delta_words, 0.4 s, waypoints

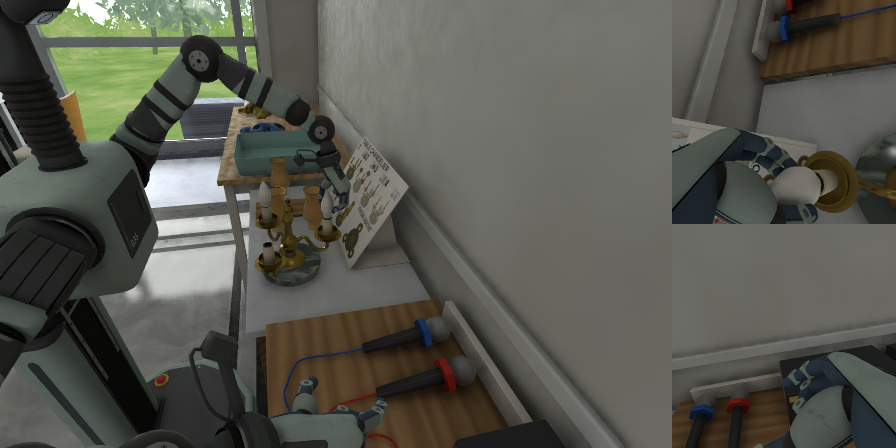R 15 360 197, 25 57 78, 95 0 -30, 47, tips 12 -1 104, 12 79 105, 5 37 62, -9 34 55. L -14 446 770, -32 93 16, -85 -36 39, 31, tips 13 -16 105, 20 -60 105, 5 -58 104, -8 -34 50. Base. Camera 648, 1 55 83, 100 -1 0

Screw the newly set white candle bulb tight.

R right 0 tipaway 0 close 1t500499500i500500500m500500500 L left 2 near 1 tipaway 1 cw 56 close 15t499486498i500506499m500505498r500499498 B500500500
